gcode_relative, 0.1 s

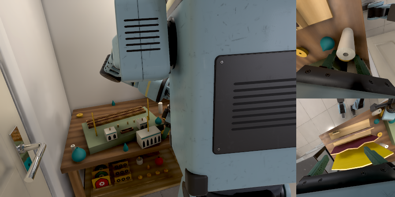R 341 -132 279, 0 0 -100, 0 100 0, 110. L 243 152 16, 13 32 -94, -93 38 0, 56. Base. Camera -451 261 513, 91 -5 -41, -7 -100 -5

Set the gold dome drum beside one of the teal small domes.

T2 G91 G1 X0.0 Y0.0 Z0.0 A0.0 B0.0 C0.0 S59.2
